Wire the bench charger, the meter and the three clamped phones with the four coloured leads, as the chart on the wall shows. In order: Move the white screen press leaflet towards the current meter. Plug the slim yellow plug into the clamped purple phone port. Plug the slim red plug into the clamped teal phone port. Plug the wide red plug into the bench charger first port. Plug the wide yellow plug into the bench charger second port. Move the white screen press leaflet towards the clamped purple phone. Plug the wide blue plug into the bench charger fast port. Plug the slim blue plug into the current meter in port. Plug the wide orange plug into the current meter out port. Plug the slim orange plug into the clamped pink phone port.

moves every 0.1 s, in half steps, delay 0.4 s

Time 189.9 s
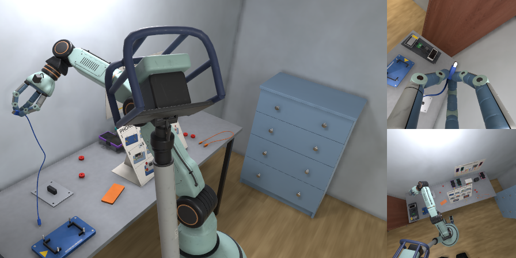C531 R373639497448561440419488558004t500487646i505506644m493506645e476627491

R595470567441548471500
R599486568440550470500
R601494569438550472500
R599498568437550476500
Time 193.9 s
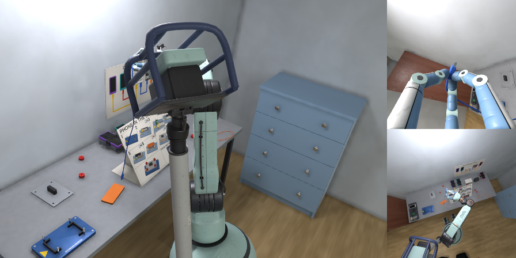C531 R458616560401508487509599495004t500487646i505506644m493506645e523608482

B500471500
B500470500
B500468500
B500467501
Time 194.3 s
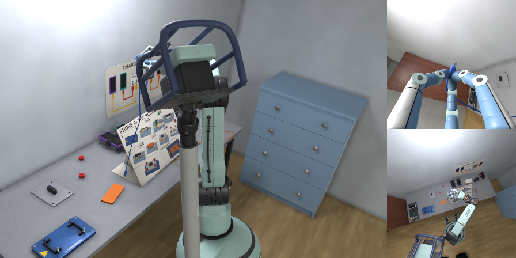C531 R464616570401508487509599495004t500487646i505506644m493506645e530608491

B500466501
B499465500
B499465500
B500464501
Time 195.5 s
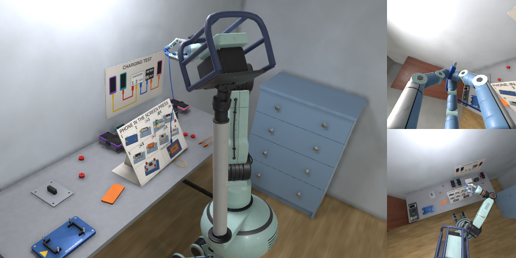C531 R490616608401508486509599495004t500487646i505506644m493506645e556608530

B500459501
B500459500
B500459500
B499459501
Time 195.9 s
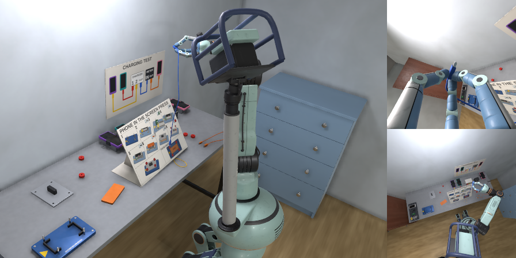C531 R500616622401508486509599495004t500487646i505506644m493506645e566608544

B499460501
B500461500
B500460500
R499500502 B500461501
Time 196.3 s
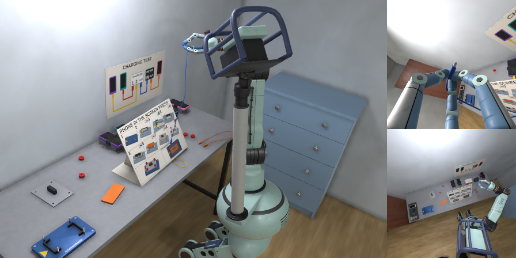C531 R509616635401508486509599495004t500487646i505506644m493506645e573608555

B500461501
B500462501
B500462500
B499464500
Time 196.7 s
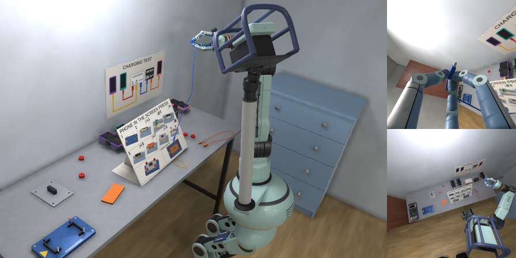C531 R520616652401508486509599495004t500487646i505506644m493506645e586608573

B499464500
B500465501
B500466501
B500467500
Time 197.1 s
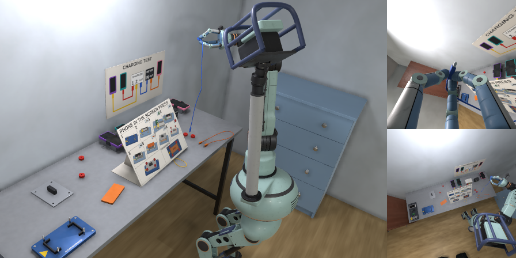C531 R528616664401508486509599495004t500487646i505506644m493506645e593608584

B500468500
B500470501
B500471501
B500472500
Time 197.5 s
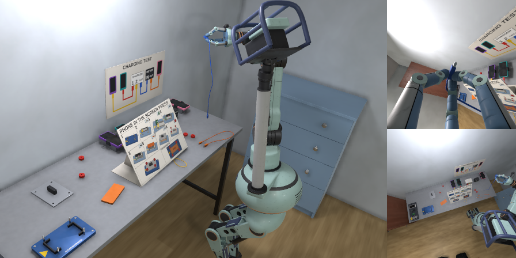C531 R537616678401508486509599495004t500487646i505506644m493506645e603608600

B500473500
B499474500
B499476500
B500478500
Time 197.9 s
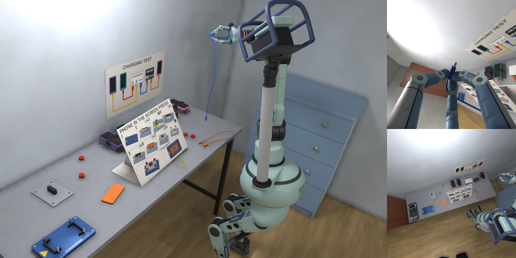C531 R543616687401508485509599495004t500487646i505506644m493506645e609608608

B500479501
B500480501
B500482500
B500484500
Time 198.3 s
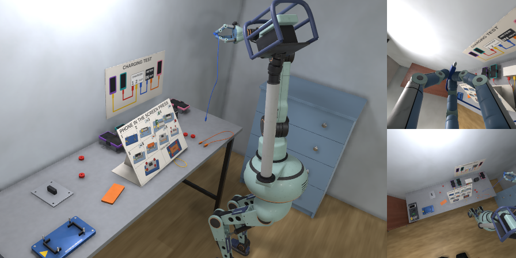C531 R550616696401508486509599495004t500487646i505506644m493506645e615608617

B500486500
B500488500
B500489500
B500491500
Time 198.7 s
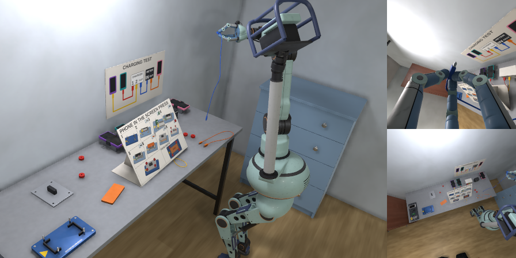C531 R555616704401508485509599495004t500487646i505506644m493506645e621608626

B500493500
B500494500
B500496500
hold
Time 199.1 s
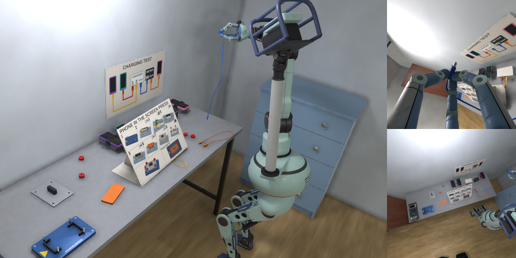C531 R557616708401508485509599495004t500487646i505506644m493506645e624608630

hold
hold
hold
hold
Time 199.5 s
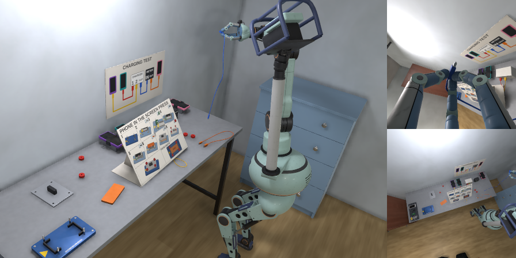C531 R558616709401508485509599495004t500487646i505506644m493506645e625608631

hold
hold
hold
hold
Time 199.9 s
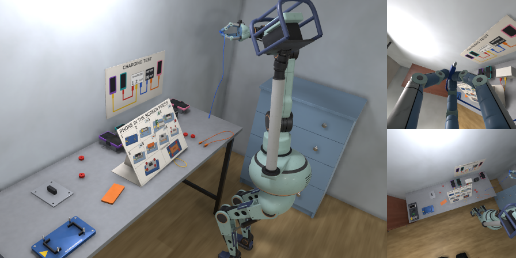C531 R558616709401508485509599495004t500487646i505506644m493506645e625608631

hold
hold
hold
hold
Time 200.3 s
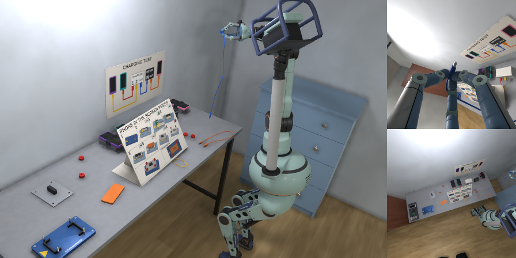C531 R558616709401508485509599495004t500487646i505506644m493506645e625608631

hold
hold
hold
hold
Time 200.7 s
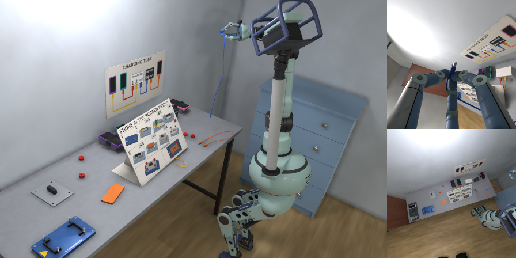C531 R558616709401508485509599495004t500487646i505506644m493506645e625608631

hold
hold
hold
hold
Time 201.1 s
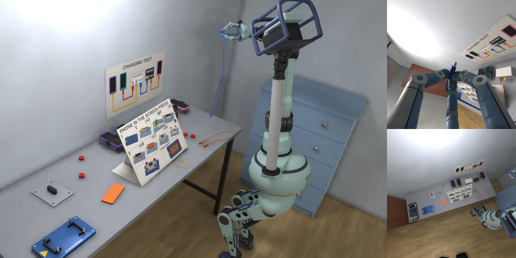C531 R558616709401508485509599495004t500487646i505506644m493506645e625608631

hold
hold
hold
hold
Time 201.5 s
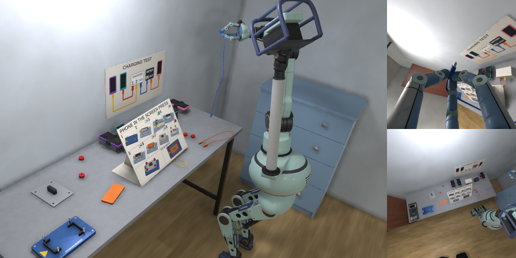C531 R558616709401508485509599495004t500487646i505506644m493506645e625608631

hold
hold
hold
hold
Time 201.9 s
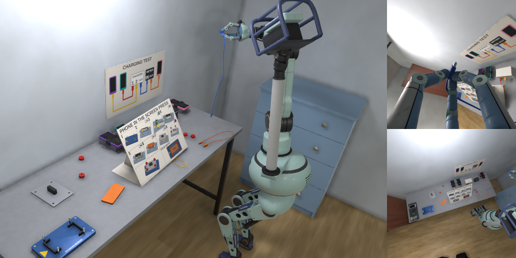C531 R558616709401508485509599495004t500487646i505506644m493506645e625608631

hold
hold
hold
hold
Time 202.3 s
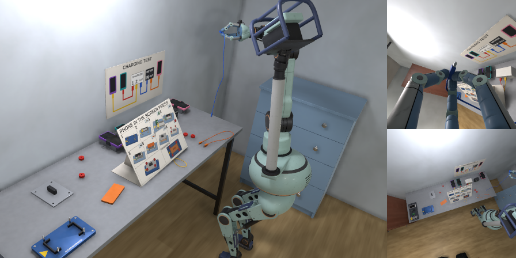C531 R558616709401508485509599495004t500487646i505506644m493506645e625608631

hold
R494504513
R488510531502498501500
R479520555502494504500
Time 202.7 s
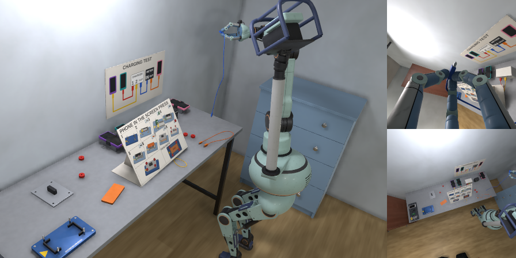C531 R558616709401508485509599495004t500487646i505506644m493506645e625608631

R469532575503492505500
R461544584503492505500t500514493i489491492m514490490
R455550582503494505500t500516492i487490490m516488489
R456558575502494507500t500518490i485488488m518487486
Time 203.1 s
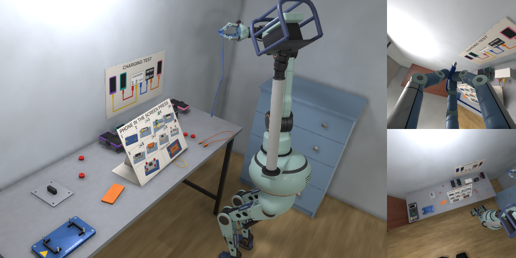C531 R556618715402507483508600496004t500487646i505506644m493506645e624609639

R459568562501496506500t500519489i483488487m519487485
R466584540496500505500
R475596516491502505500t500516491i486489489m516488488
R486600486486504502500t500514493i488490492m514489490
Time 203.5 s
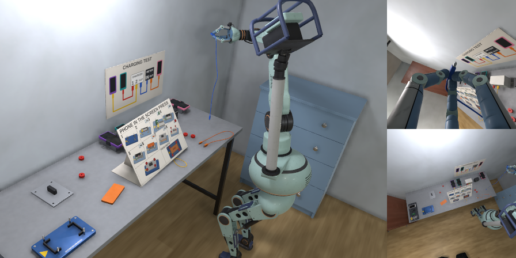C531 R547629733403504477505600499004t500487646i505506644m493506645e621616662

R495598468484504500500t500513493i490491492m513490491
R497594452484504498500t500515492i488490491m515489489
R497590446481502495500t500517491i485489489m517488487
R497586439481500495500t500519489i483488486m519487485
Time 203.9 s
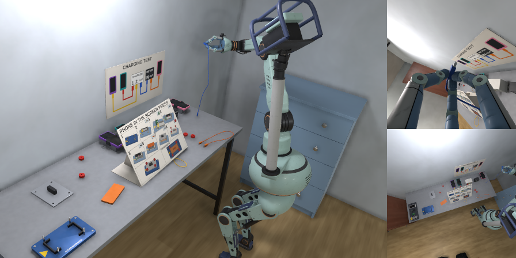C531 R541649737403500478502600492004t500487646i505506644m493506645e617621670

R500584436482500494500
R497582433481498492500
R492580433482496494500i484488487
R488582434483496492500
